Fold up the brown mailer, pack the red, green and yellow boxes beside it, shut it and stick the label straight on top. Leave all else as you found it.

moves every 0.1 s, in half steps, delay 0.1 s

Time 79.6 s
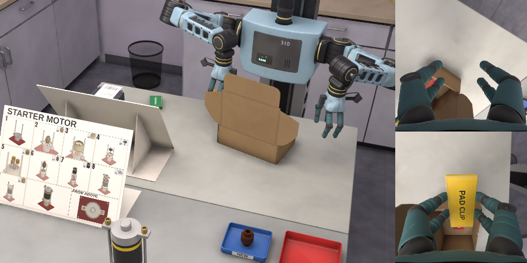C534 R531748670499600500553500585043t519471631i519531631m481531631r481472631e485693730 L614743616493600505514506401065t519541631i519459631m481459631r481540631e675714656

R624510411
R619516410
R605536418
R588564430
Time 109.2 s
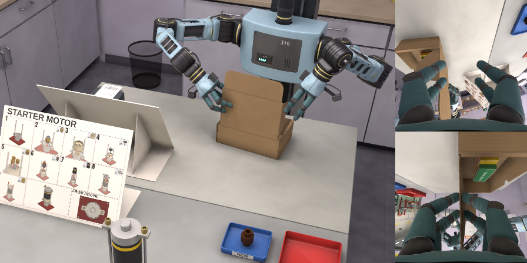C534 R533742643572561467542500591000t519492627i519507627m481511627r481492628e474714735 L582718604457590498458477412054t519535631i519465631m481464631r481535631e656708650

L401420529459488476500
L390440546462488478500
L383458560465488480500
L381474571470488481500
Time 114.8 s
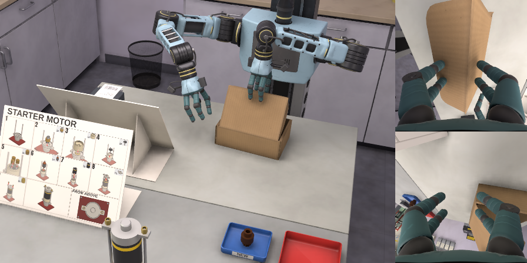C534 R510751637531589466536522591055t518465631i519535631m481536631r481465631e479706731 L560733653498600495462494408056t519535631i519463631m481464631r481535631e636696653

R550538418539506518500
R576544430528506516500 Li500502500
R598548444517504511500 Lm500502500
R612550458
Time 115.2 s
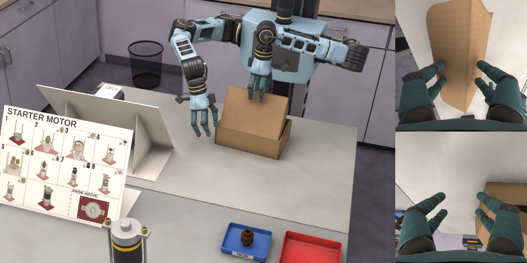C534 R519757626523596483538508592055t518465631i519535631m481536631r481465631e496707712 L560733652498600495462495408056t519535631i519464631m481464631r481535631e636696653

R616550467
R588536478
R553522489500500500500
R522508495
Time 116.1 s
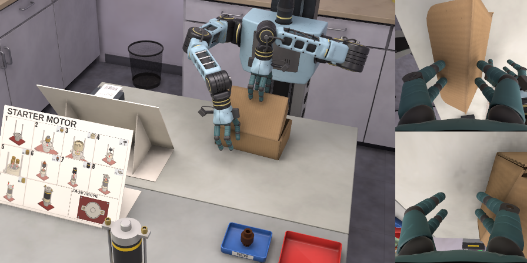C534 R535764621522596484538507592055t518465631i519535631m481536631r481465631e506710705 L560733653498600495462495408055t519535631i519464631m481464631r481535631e636696653

R515504517 L500508507491498503500
R517504518 L503520514484498506500
L507532519479498510500
L508546522474500512500m500501500e525502497
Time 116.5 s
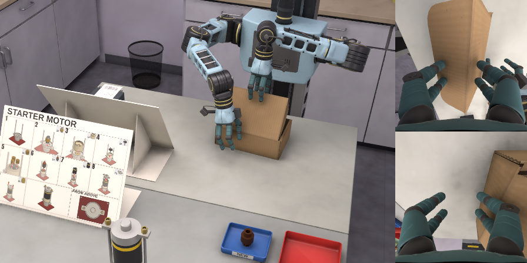C534 R537765623521596483538507592055t518465631i519535631m481536631r481465631e504709706 L560734653496600491463491408054t519535631i519465631m481464632r481535631e637696653

L508554522472500510500i500501500e525504497
Ri500503501 L507560519469500511500e521504497
R502502504500500500500i500504501 L506562516468500513500e517508496
Ri500505501 L505558515470500514500e512508496
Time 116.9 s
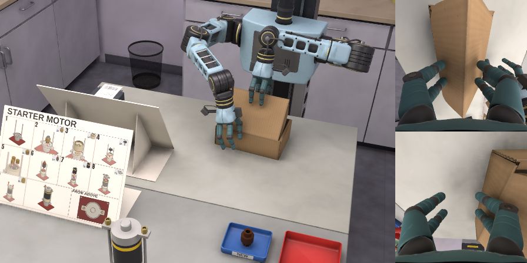C534 R537765623521596484538507592052t518465631i519532631m481536631r481465631e504709706 L561741656491597477464475410055t519535631i519465631m481464631r481535631e641696653

Ri500506500 L506552516474500512500
L506544516479500510500
Ri500506500 L507538519483500508500m500502499
Ri500507500 L508532522491500503500
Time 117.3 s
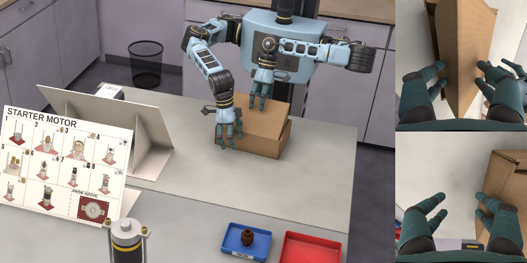C534 R537765623521596484538507592052t518465631i519533631m481536631r481465631e504709706 L562749658485592463466460415055t519535631i519464631m481464631r481535631e642697652

Ri500507500 L509526523500500500500
Ri500507500 L507520519510500495500
Ri500507500 L506514513520500491500m500502500
L505512510526500488500
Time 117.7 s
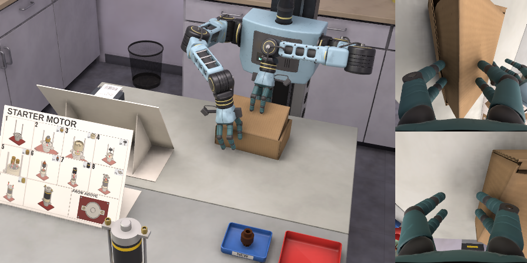C534 R537765623521596484538507592055t518465631i519536631m481536631r481465631e504709706 L563754661484590460466457416056t519537631i519464631m481464631r481537631e642698652

L503510509529500488500t499499500i500500501m500500501
L503510507532500487500i500499500r500498500
Ri500502500 L501510506532500487500t499498500m500499500
Ri500501500 L501510506533500486500t500498501
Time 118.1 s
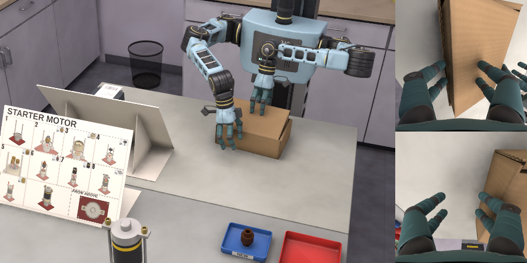C534 R537765623521596484538507592058t518465631i519539631m481536631r481465631e504709706 L564756662490597476464474410056t518537631i519465631m481465631r481537631e642702651

L501510506535500487500r500498500
Ri500499500 L501516503539500484500
L500520500540500485500t500498500e484524495
Ri500498500 L500518500532500487500r500501500e486520496
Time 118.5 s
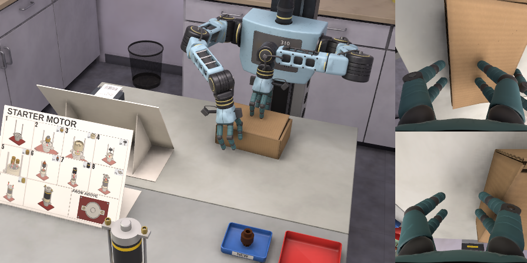C534 R537765623521596484538507592058t518465631i519539631m481536631r481465631e504709706 L564757663497600492463491408056t518536632i519464631m481465631r481535631e640704650

Ri500498500 Lr500501500
Ri500498500
Ri500498500 Lt500498500
hold
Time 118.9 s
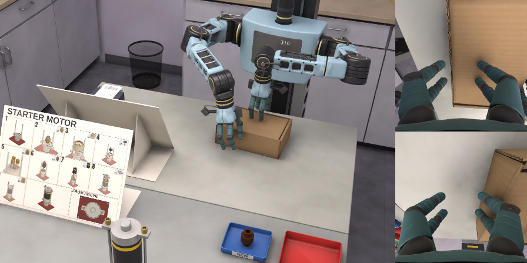C534 R537765623521596484538507592056t518465631i519536631m481536631r481465631e504709706 L564759663502600505463505407056t518536631i519464631m481465631r481536631e639706650

hold
R497456505t500511500i500490500m500489500r500511500 L502492504t500494500i500505500m500505500r500495500
R490418512499500502500t500512500i500488500m500488500r500512500 L502478504t500495500
R464406534495500504500t500512500i500488500m500488500r500512500e467446536 L502462504t500495500i500505500m500505500
R437424562493500507500t500503499i500495499m500495499r500505499 L501452503t500495500i500505500m500505500r500495500
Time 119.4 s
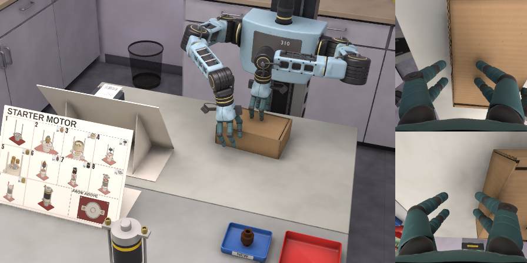C534 R536758624521596483538508592038t518474631i519528631m481527632r481473631e503705708 L565757663502600505463506407048t518532631i519468631m481468631r481532631e639705650

R411456583491500511500t500510497i500484495m500483495r500516495 L503450499t500495500i500505500m500505500r500495500
R398478596491500511500t500503500i500495499m500495499r500504499 L506452494t500495500i500505500m500505500r500495500
R393492600490500512500t500509498i500486496m500486496r500513496 L514458485501500503500t500495500i500505500m500505500r500495500
R393496600491500511500t500499501i500500501m500500501r500500501 L521464478t500495500i500505500m500505500r500495500
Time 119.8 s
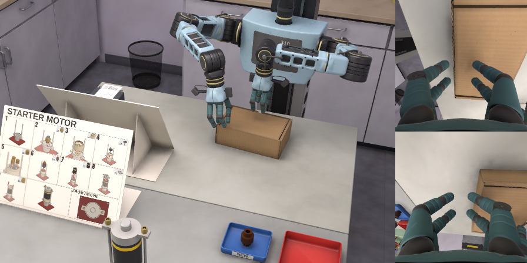C534 R523751636516596478538515592020t518481630i519517629m481516629r481483629e487699723 L565750663502600506463506408038t518526631i519473631m481473631r481527631e640703651

R393496600490498512500t500497501i500504502m500505502r500495502 L527474472500500504500t500495500i500505500m500505500r500495500
R393498600490498512500 L530480467t500495500i500505500m500505500r500495500
R393500600490500512500 L532488466500500504500t500495500i500505500m500505500r500495500e535498501
R393498600491500511500 L533490464500500504500t500495500i500505500m500505500r500495500
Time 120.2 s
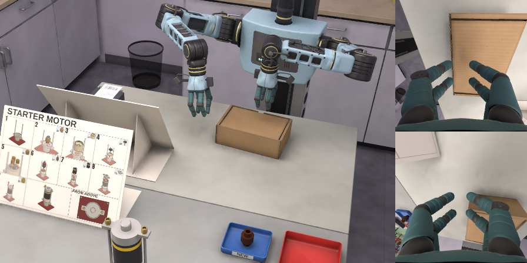C534 R508750649511595472536522591022t518480631i519518630m481518630r481481630e478699737 L568746659500600506462506407027t518521631i519478631m481478631r481522631e644703651

R393498600491500511500 L533494464500500504500t500495500i500505500m500505500r500495500
R393498600490500512500 L533494464500500504500t500495500i500505500m500505500r500495500
R393500600490500512500i500501500e478540624 L533496464500500504500t500495500i500505500m500505500r500495500
R393500600490500512500 L534494462498500506500t500495500i500505500m500505500r500495500
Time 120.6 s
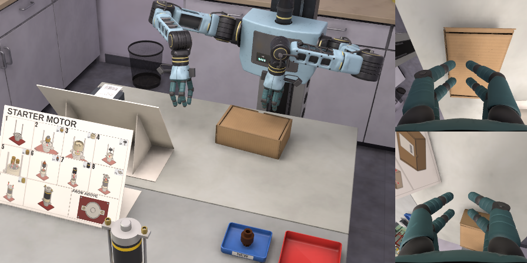C534 R489750665504594465534531588025t518479631i519520631m481520631r481479631e469706762 L574745652497600506462505408014t518514631i519484631m481484631r481516631e651704651

R396500600490500512500 L535494463t500496500i500505500m500505500r500495500
R396500600491500513500 L535494463498500506500i500505500m500504500r500495500
R394500598491500513500 L535496463t500492497i500512496m500511496r500489496
R393498600490500512500 L533496464500500504500t500499500i500502500m500502500r500498500
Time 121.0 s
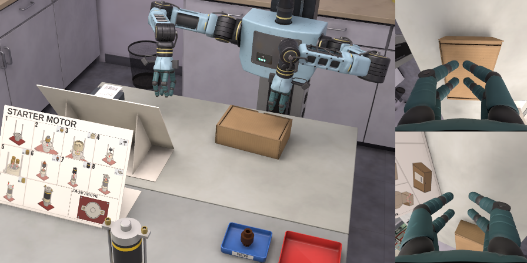C534 R472749680498591459532539586026t518479631i519521631m481520631r481479631e469715780 L579744646494600506462503408004t518510631i519490631m481490631r481511631e657705651

R393498600490500512500 L534496462500500504500
R393500600490500512500 L534494462500500504500
R393500600490500512500 L535494463498500506500
R393500600490502512500e533556564 L535494463e531502508
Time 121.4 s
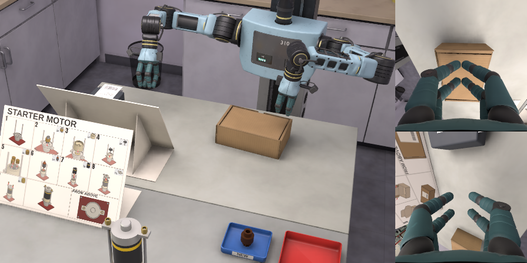C534 R455749695493588454529546584026t518479631i519521631m481520631r481479631e473725794 L583743640492599506462502408001t518509631i519491631m481492631r481509631e662707652

R393498600489502514500e534550555 L535496463498500506500
R393498600489502514500e531548544 L535496463
R393500600490500512500e530540538 L534496462500500504500
R399500594491500513500e523532527 L532494466498500503500
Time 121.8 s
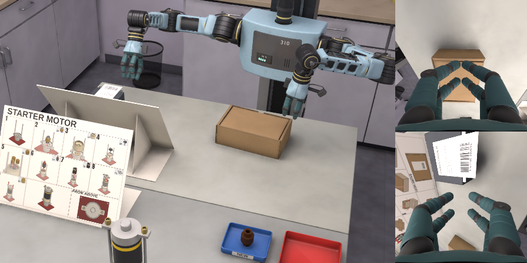C534 R440749708488585449527553581026t518479631i519521631m481520631r481479631e477731801 L588743635489599505462501408002t518509631i519491631m481491631r481509631e665707653

R426500571494500510500 L523496475
R457500541 L516498486499500502500
hold
hold
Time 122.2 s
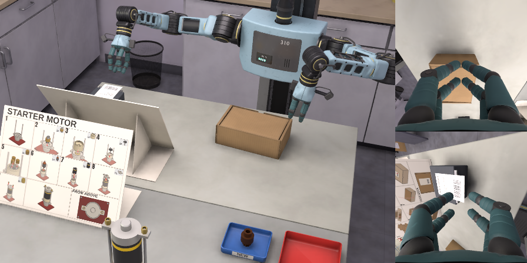C534 R427749720484582445524558578026t518479631i519521631m481520631r481479631e480735804 L592742631487599505462500408002t518509631i519491631m481491631r481509631e668708654

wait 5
L504500500
hold
hold
hold
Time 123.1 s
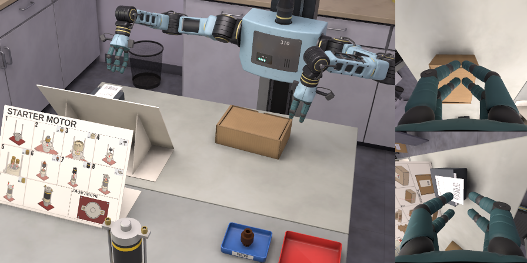C534 R426749721483582445524558578026t518479631i519521631m481520631r481479631e480735804 L592742630487599505462500408002t518509631i519491631m481491631r481509631e668708654

R502526494
R500554486
R499574483
R499576480
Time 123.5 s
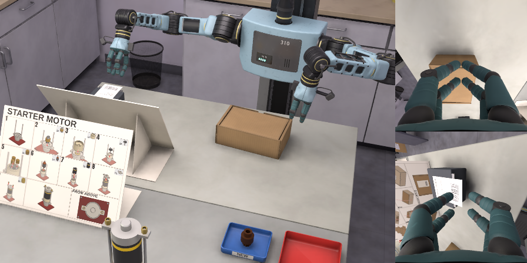C534 R426753719483582445524557578026t518479631i519521631m481520631r481479631e480735805 L592742630487599505462500408002t518509631i519491631m481491631r481509631e668708654

R493554470
R490532456e480486475
R486512448
R486502448
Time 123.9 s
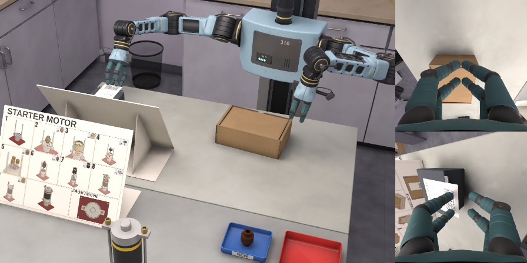C534 R425762714484582445524557578026t518479631i519521631m481520631r481479631e480735804 L592742630487599505462500408002t518509631i519491631m481491631r481509631e668708654

R490498463
hold
hold
hold
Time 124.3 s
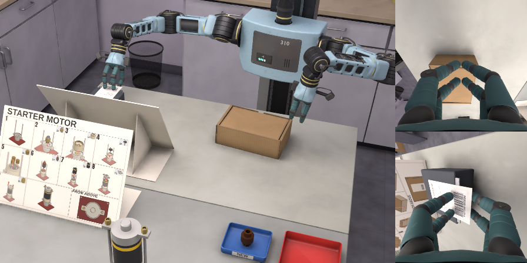C534 R423762708484582445524557578026t518479631i519521631m481520631r481479631e476731800 L592742630487599505462500408002t518509631i519491631m481491631r481509631e668708654

hold
hold
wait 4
R503496502t500504500i500495500m500495500r500504500
R504496505
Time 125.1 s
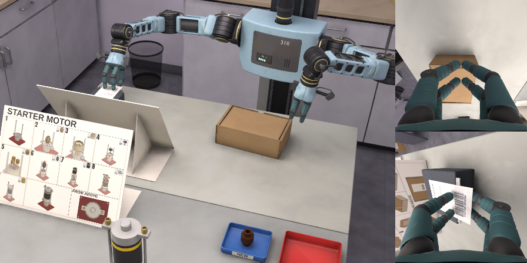C534 R423762708483582445524558578025t518480631i519520631m481520631r481479631e476731800 L592742630487599505462500408002t518509631i519491631m481491631r481509631e668708654

R505494508t500504500m500495500
R506494509t500504500i500495500m500495500r500504500
Rt500504500i500496500m500495500r500504500
R505496508t500504500i500496500m500495500
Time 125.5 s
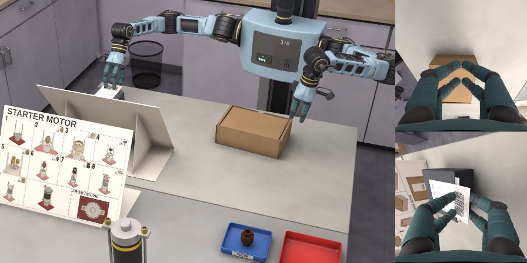C534 R423762709483582445524558578015t518484631i519515631m481515631r481484631e477732800 L592742630487599505462500408002t518509631i519491631m481491631r481509631e668708654

R505496508t500504500i500495500m500495500r500504500
R505496508t500504500m500495500r500504500
R505496508t500505500i500495500m500495500
R505494508t500499500i500495500m500494500r500499500
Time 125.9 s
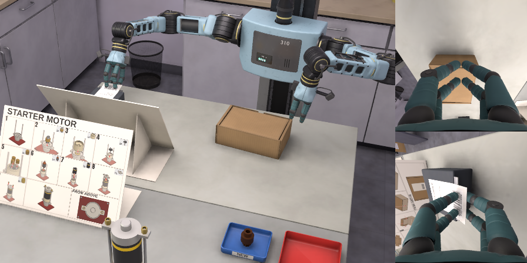C534 R423761710483582445523558578006t518488631i519510631m481509632r481487631e477732801 L592742630487599505462500408002t518509631i519491631m481491631r481509631e668708654

R505488508i500498500m500499499
R505480508t500510496i500489495m500488494r500513495
R504462505t500520490i500478486m500477485r500526487
R503444502t500523487i500471479m500470478r500533480
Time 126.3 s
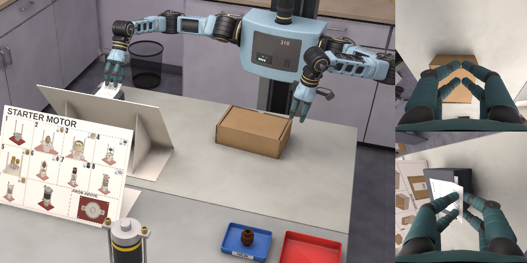C534 R424760711483582445523558578000t518490630i519505630m481505630r481490630e478732801 L592742630487599505462500408002t518509631i519491631m481491631r481509631e668708654

R502420497t500520489r500528482
R500402493t500517491i500474482m500473481
R499388487
R498384485
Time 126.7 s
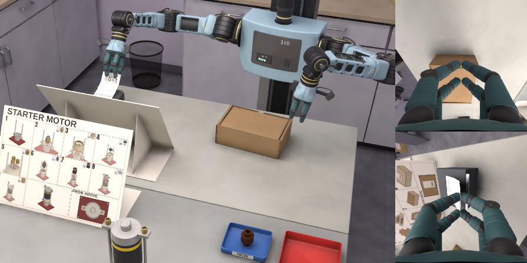C534 R423746710483582445524558578000t518493629i519504629m481503629r481493629e475728798 L592742630487599505462500408002t518509631i519491631m481491631r481509631e668708654

R500412488
R502446494
hold
hold
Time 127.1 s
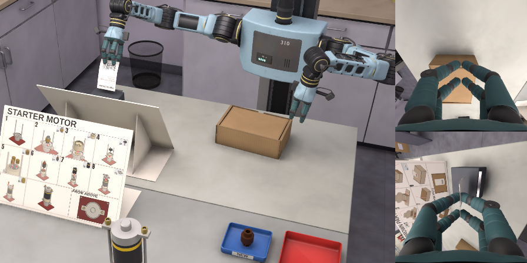C534 R423735708483582445524557578000t518493629i519504629m481503629r481493629e473724794 L592742630487599505462500408002t518509631i519491631m481491631r481509631e668708654

hold
hold
R544498483500502500500 L500500500
R585496464 L497502501
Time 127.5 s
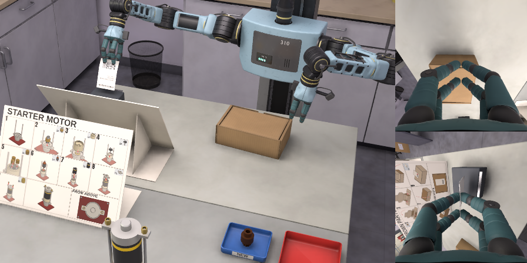C534 R423735708483582445524558578000t518493629i519504629m481503629r481493629e473724794 L592742630487599505462500408002t518509631i519491631m481491631r481509631e668708654

R621496449497502501500e504512505 L494504501
R634494443497502501500 L494504501
R639496442497502501500 L493504500
R639496442497502501500 L493502500
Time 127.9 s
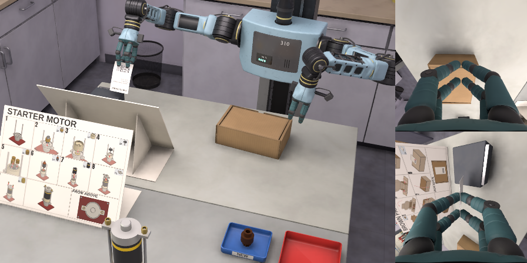C534 R440734701482581444525559577000t518493629i519504629m481503629r481493629e473725795 L591743630487599505462500408002t518509631i519491631m481491631r481509631e667709654

R639496442497502501500 L492504502
R639494442 L492504502
R640496440498502499500 L493504500
R640496440498502499500e483452449 L493504500
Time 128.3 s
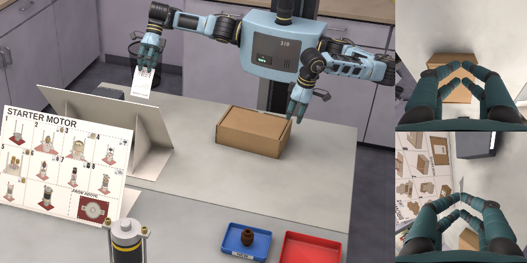C534 R461733692480580444525560576000t518493629i519504629m481503629r481493629e472723792 L589743630487599505462500408002t518509631i519491631m481491631r481509631e666709653

R640496440496502500500e485440438 L493504500
R639496442496502500500e488430430 L492504502
R639496442 L492504502
R638496444497502501500 L492504502
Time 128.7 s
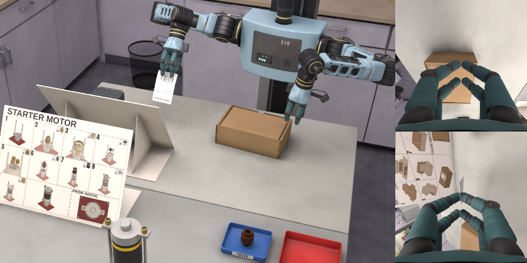C534 R482733682479579443526561575000t518493629i519504629m481503629r481493629e470715784 L588744630487599505462500408002t518509631i519491631m481491631r481509631e665708653

R639494442497502501500 L491504499
R639496442497502501500 L491504499
R639496442e533412378 L493504500
R639496442497502498500e547414375 L492504502
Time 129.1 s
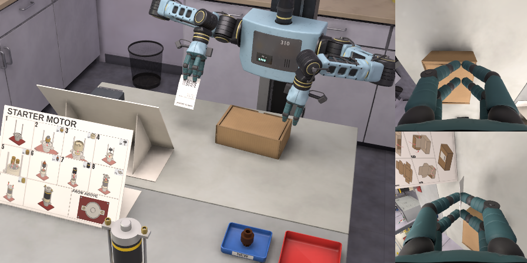C534 R503732673477579443527562574000t518493629i519504629m481503629r481493629e470702768 L586745630487599505462500408002t518509631i519491631m481491631r481509631e664708652

R639496442496502500500 L492502502
R639496442 L492502502
R639496442497502501500 L492504502
R639496442497502501500e596448381 L492504502
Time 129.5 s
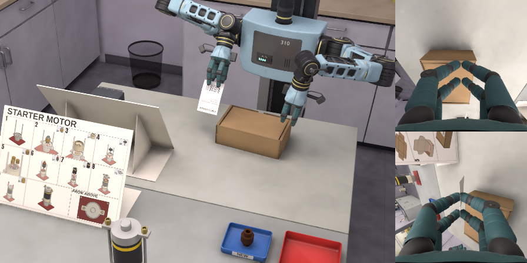C534 R527732663476578442528563572000t518493629i519504629m481503629r481493629e481687743 L585746630487599505462500408002t518509631i519491631m481491631r481509631e662708652

R639496442496502500500e605456389 L492504502
R635502444496502500500 L492502502
R616530453 L489502502
R590560467 L489504502
